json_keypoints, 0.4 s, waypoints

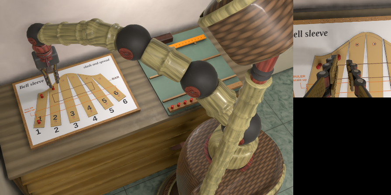R 755 312 83, 1 0 -100, -30 -96 0, 19. Base. Camera -182 636 1291, 42 -39 -82, -66 -75 3
{"arm": {"points": [754.5, 312.1, 202.5, 761.1, 330.7, 82.6, 749.6, 293.5, 82.5]}, "base": [0.0, 0.0, 0.000]}

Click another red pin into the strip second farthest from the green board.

{"arm": {"points": [695.3, 244.5, 242.5, 701.9, 262.9, 122.5, 690.5, 225.6, 122.5]}, "base": [0.1, 0.1, 0.000]}
